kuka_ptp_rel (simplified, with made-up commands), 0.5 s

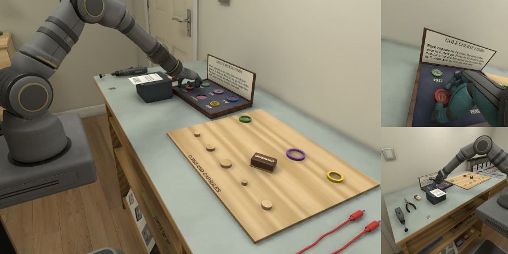R joints -27 42 1 89 112 -19 -56, 603 240 26, 20 37 -91, 89 -47 1, 20, tips 14 16 91, 14 62 92, 5 36 62. Torso joints 528. Base. Camera 145 -716 456, 37 78 -50, 90 -43 0

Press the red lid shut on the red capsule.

PTP_REL {A1 0.76, A2 -0.35, A3 1.13, A4 -0.43, A5 0.98, A6 -0.82, A7 -1.58}
GRIP(20.3)
